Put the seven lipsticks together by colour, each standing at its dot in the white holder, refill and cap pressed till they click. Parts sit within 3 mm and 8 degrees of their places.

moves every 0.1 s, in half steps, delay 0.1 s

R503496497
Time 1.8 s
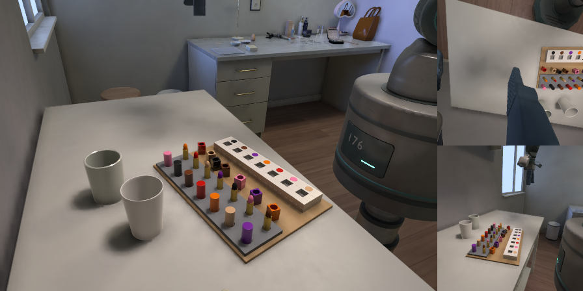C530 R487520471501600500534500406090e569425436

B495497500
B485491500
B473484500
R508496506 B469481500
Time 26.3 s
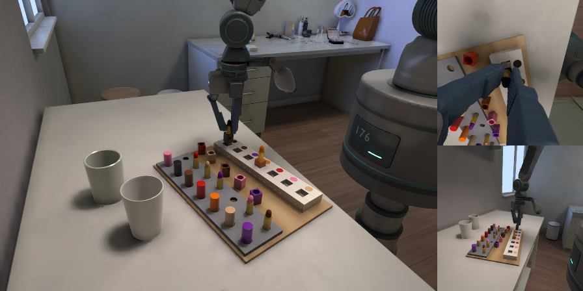C530 R510586422501600499599499512011e557439423

R501506499
R501508499
R501510499
R503512500
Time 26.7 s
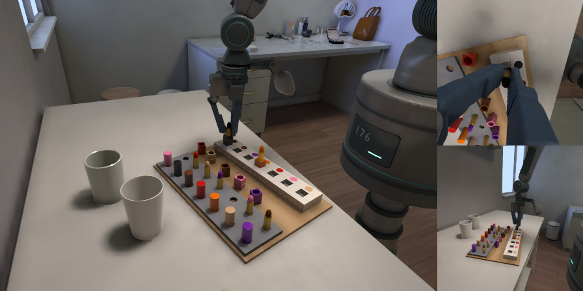C530 R510588422500600499599500512011e556440423

R503512500
hold
hold
hold
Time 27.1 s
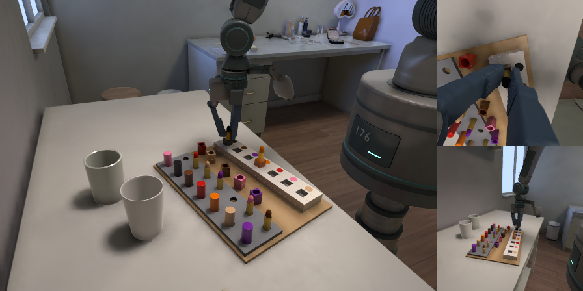C530 R510590422500600499599500512011e555442423

R501498499500500500510
R501498499500500500508
hold
hold
hold
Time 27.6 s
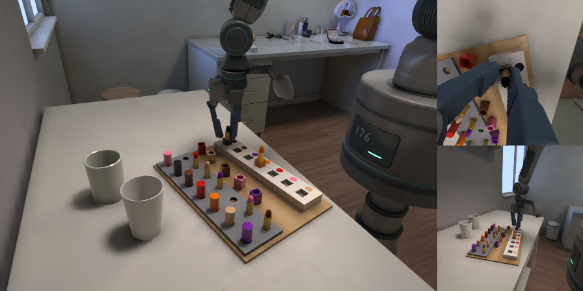C530 R510590422500600499599500512020e555442423

hold
R504476499
R506454500
R506436500
R502434496500502500500
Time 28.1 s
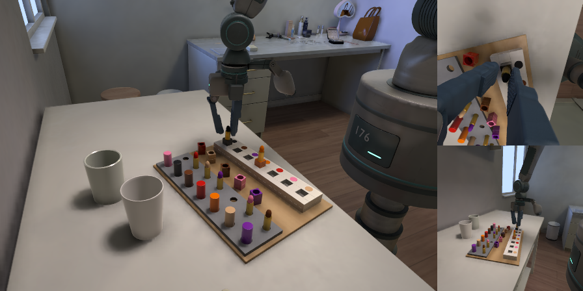C530 R511584422500600499599500512020e560436423

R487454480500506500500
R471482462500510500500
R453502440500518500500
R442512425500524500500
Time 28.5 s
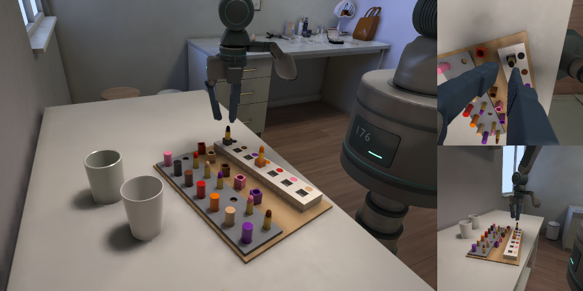C530 R506577417500600499600500506020e561436419

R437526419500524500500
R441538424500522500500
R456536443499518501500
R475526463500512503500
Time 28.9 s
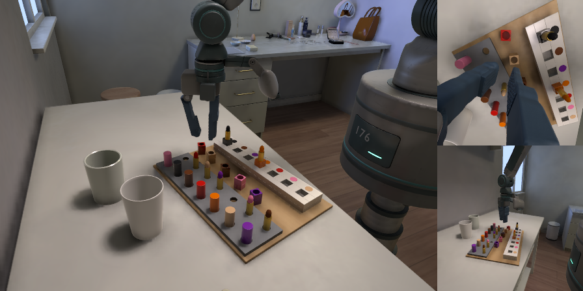C530 R493583401501600500599499489020e552446410

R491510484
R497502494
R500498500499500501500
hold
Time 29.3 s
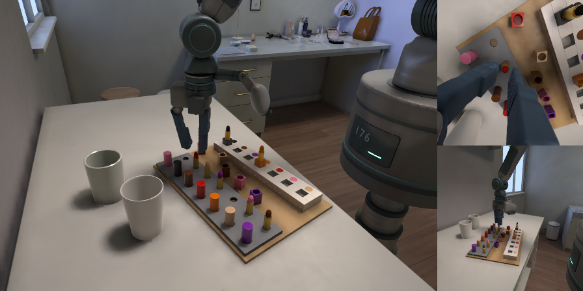C530 R491586397500600500599500485020e551448409

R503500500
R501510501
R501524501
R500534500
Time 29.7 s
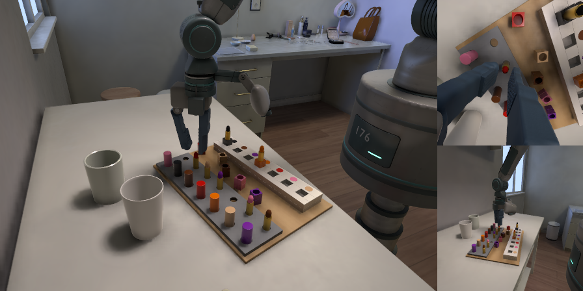C530 R491588397500600500599500485020e550450409

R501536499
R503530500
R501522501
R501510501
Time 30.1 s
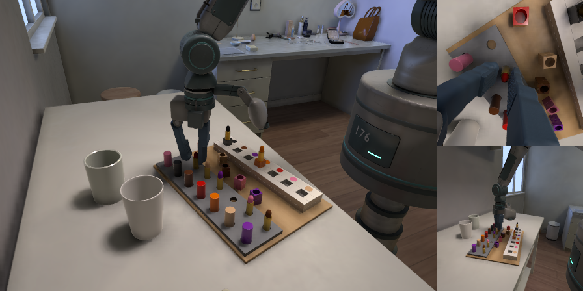C530 R490595397500600500599500485020e547455408

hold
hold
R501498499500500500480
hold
